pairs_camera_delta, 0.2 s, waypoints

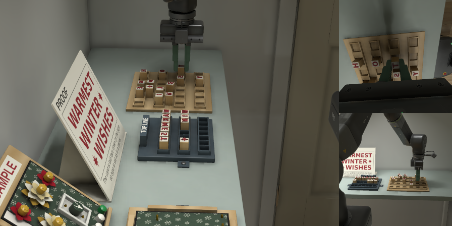R 31 -125 1505, -1 90 44, 100 3 -3, 17. Base. Camera 597, 1 -90 -44

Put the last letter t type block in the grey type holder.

position x=+0 y=-18 z=-14 grip=-7 | base forward=+0 left=+0 turn_left=+0.0
